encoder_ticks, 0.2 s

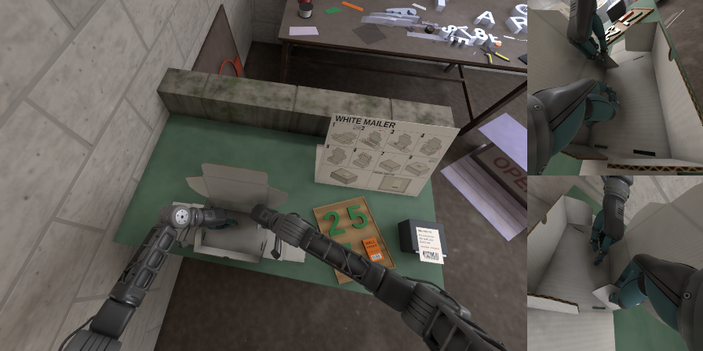R joints 10 25 -55 98 12 -44 5, 405 -14 913, 12 -4 -99, 63 77 5, 0, tips 15 40 124, 17 51 125, 7 45 63, -10 43 55. L joints 4 24 -27 85 57 -61 -67, 410 148 873, -1 3 -100, -22 98 3, 0, tips 33 -78 95, 29 -109 121, 6 -40 64, -10 -38 59. Torso joints 596. Base. Head -5 66. Camera 219 -5 1737, 41 -4 -91, -9 -100 0
2158,2337,1423,3168,2189,1546,2105,0,15,40,124,17,51,125,7,45,63,-10,43,55,2090,2324,1739,3017,2694,1359,1291,0,33,-78,95,29,-109,121,6,-40,64,-10,-38,59,596,0,0,2048,1990,2798

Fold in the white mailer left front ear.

2105,2300,1450,3164,2072,1550,2171,0,19,68,110,23,21,109,7,45,63,-10,43,55,2091,2322,1727,3013,2652,1362,1317,0,33,-78,95,24,-95,125,6,-40,63,-10,-38,59,595,0,0,2048,1990,2798
